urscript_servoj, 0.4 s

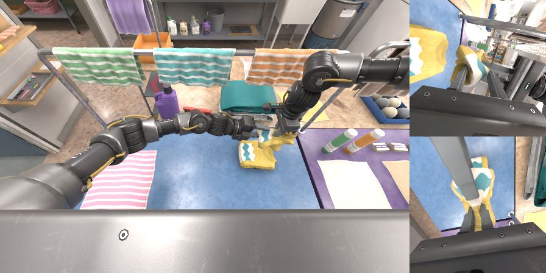R joints 96 42 -114 111 -70 -2 68, 477 -302 1086, 0 0 -100, 100 -1 0, 14. L joints 55 2 -85 78 -19 0 141, 478 -243 1085, 5 -94 -33, 0 -33 94, 45. Torso joints 945. Base. Head 0 58. Camera 119 0 1627, 53 0 -85, 0 -100 0
servoj([1.6810, 0.7363, -1.9819, 1.9335, -1.2289, -0.0433, 1.1870]) # right
rq_move(223) # right
servoj([0.9549, 0.0351, -1.4838, 1.3567, -0.3254, 0.0042, 2.4657]) # left
rq_move(150) # left
set_torso([0.945])
set_base([0.000, 0.000, 0.0000])
set_head([-0.0014, 1.0134])

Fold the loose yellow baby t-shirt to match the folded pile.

rq_move(231) # right
servoj([0.9584, 0.0320, -1.4809, 1.3571, -0.3295, 0.0010, 2.4698]) # left
rq_move(168) # left
set_head([-0.0003, 1.0131])
